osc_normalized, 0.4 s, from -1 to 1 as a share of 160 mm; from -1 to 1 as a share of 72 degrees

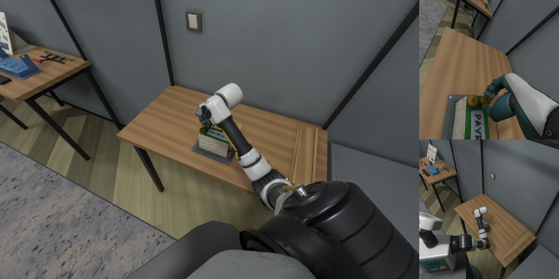R 509 -346 137, -1 0 -100, 100 2 -1, 17, tips 15 32 124, 24 64 125, 6 62 124, -10 40 59, -21 40 54. Base. Head -34 49. Camera 75 -59 660, 52 -36 -77, -56 -83 1

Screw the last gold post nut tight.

[-0.003, 0.005, 0.002, 0.000, -0.002, -0.224, 0.61, -0.011, -0.068, 0.015, 0.007, 0.048, 0.012, 0.000, 0.034, 0.010, 0.006, -0.001, 0.003, -0.003, 0.003, 0.002, 0.000, 0.000, 0.000, 0.000, 0.000]
